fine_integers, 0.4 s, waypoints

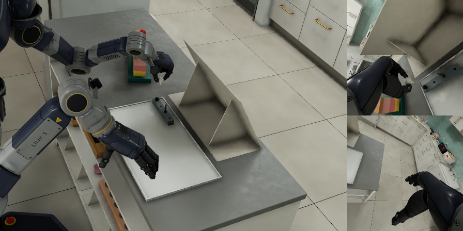R 468 -363 361, 0 0 -100, 100 0 0, 96, tips 15 -12 123, 21 106 124, 4 106 125, -13 107 122, -28 104 102. L 549 329 144, -5 25 -97, -89 -44 -7, 8, tips 15 -31 124, 15 -62 126, 7 -45 63, -10 -42 56, -22 -42 51. Base. Camera 505 -1142 1151, 6 78 -63, 100 0 9
46774,-36322,36129,-22192,-22196,-9,9600,1495,-1202,12307,2111,10563,12425,395,10632,12533,-1254,10667,12163,-2814,10435,10223,54870,32933,14407,-25064,15420,2527,806,1482,-3061,12421,1527,-6192,12566,664,-4543,6261,-1010,-4245,5600,-2204,-4220,5063,0,0,0

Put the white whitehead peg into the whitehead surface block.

46810,-36328,36113,-22187,-22189,-2,9600,1492,-1200,12307,2112,10562,12425,393,10631,12533,-1256,10666,12164,-2815,10434,10224,50645,47568,17349,-25186,15341,2688,0,1529,-4043,12145,1647,-5320,12292,658,-4461,6325,-1059,-4195,5669,-2168,-4222,5047,-21,2,-1
